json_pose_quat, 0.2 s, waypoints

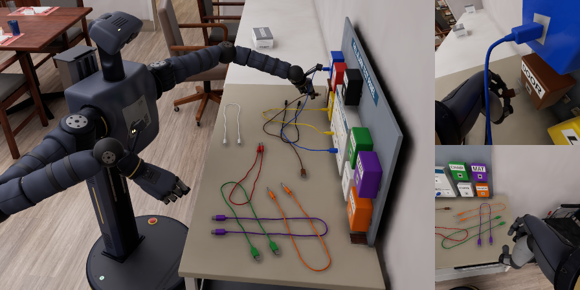R 440 -249 224, 3 50 -87, 100 -7 0, 14, tips 18 26 107, 18 67 108, 6 43 75, -10 40 67, -21 39 59. L 548 751 49, 44 17 -88, 35 -94 0, 3, tips 15 -34 105, 18 -59 108, 6 -45 62, -11 -43 55, -22 -42 51. Base. Camera 949 -910 941, -40 72 -57, 88 47 -4
{"right": {"position": [0.440, -0.249, 0.224], "rotation": [0.178, -0.707, -0.657, -0.189], "gripper": 0.014, "thumb": [0.018, 0.026, 0.107], "index": [0.018, 0.067, 0.108], "middle": [0.006, 0.043, 0.075], "ring": [-0.010, 0.040, 0.067], "little": [-0.021, 0.039, 0.059]}, "left": {"position": [0.548, 0.751, 0.049], "rotation": [0.046, -0.954, -0.174, -0.239], "gripper": 0.003, "thumb": [0.015, -0.034, 0.105], "index": [0.018, -0.059, 0.108], "middle": [0.006, -0.045, 0.062], "ring": [-0.011, -0.043, 0.055], "little": [-0.022, -0.042, 0.051]}, "base": [0.000, 0.000, 0.000]}

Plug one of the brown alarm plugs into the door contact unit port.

{"right": {"position": [0.440, -0.250, 0.224], "rotation": [0.178, -0.708, -0.658, -0.187], "gripper": 0.015, "index": [0.017, 0.068, 0.108], "middle": [0.006, 0.044, 0.075], "ring": [-0.010, 0.040, 0.066]}, "left": {"position": [0.545, 0.750, 0.024], "gripper": 0.000, "thumb": [0.019, -0.050, 0.097], "index": [0.021, -0.042, 0.097], "ring": [-0.010, -0.044, 0.055]}, "base": [0.000, 0.000, -0.001]}
